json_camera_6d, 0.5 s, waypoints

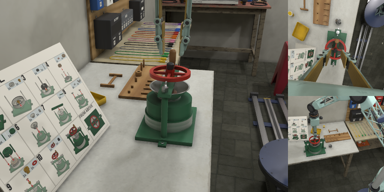R 81 -146 904, 0 91 42, 98 9 -19, 44. Camera 517, -1 -90 -43
{"arm": {"position": [0.081, -0.146, 0.904], "rotation": [0.210, -0.415, 0.885, 0.978, 0.086, -0.191], "gripper": 0.044}}

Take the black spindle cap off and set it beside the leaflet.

{"arm": {"position": [0.077, -0.109, 0.919], "rotation": [0.210, -0.414, 0.886, 0.978, 0.087, -0.192], "gripper": 0.044}}
